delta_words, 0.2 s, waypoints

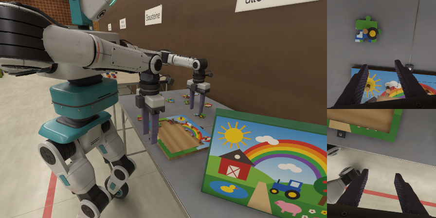R -38 330 504, 0 100 0, 49 0 -87, 58. L 209 374 874, 5 100 3, 63 -1 -77, 58. Base. Camera 458, 2 40 92, 100 -4 0

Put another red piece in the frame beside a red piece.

R right 0 tipaway 0 L right 3 away 58 tipaway 1 ccw 7 tipright 1 B500500500
